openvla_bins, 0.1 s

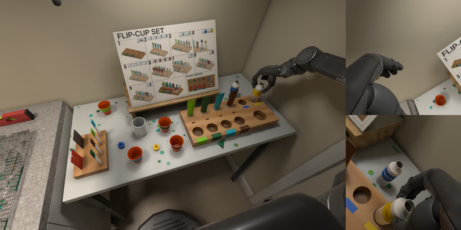R 408 -128 749, 0 63 77, -56 -64 52, 29, tips 15 23 125, 23 68 125, 6 67 126, -10 43 56, -22 42 51. L -262 -286 368, 0 64 77, 29 74 -61, 96, tips 15 12 123, 21 -106 124, 4 -106 125, -13 -107 122, -28 -104 102. Base. Head -17 50. Camera 616, 0 -64 -77

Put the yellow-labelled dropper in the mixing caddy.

128 131 131 128 128 128 37 128 128 128 128 128 128 128 128 128 128 128 128 128 128 128 128 128 128 128 128 128 255 128 128 128 128 128 128 128 128 128 128 128 128 128 128 128 128 128 128 128 128
